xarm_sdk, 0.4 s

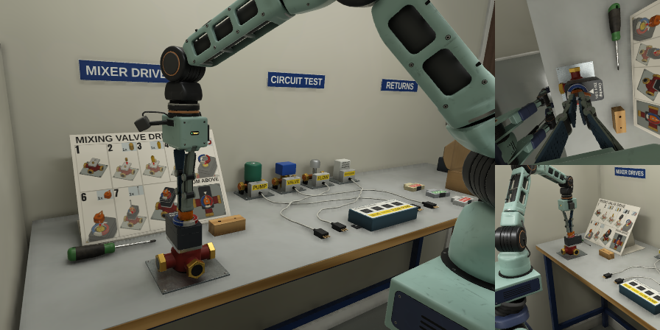R 493 314 162, 0 0 -100, 100 5 0, 7. Base. Camera -137 567 401, 82 -53 -23, -54 -84 3
arm.set_servo_cartesian([492.8, 314.0, 162.4, -179.8, -0.1, 92.9])
arm.set_gripper_position(46)
base.move(0.0, 0.0, 0.0)

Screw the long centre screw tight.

arm.set_servo_cartesian([492.7, 314.0, 162.4, -179.8, -0.1, 93.0])
arm.set_gripper_position(138)
base.move(-0.1, 0.0, 0.0)
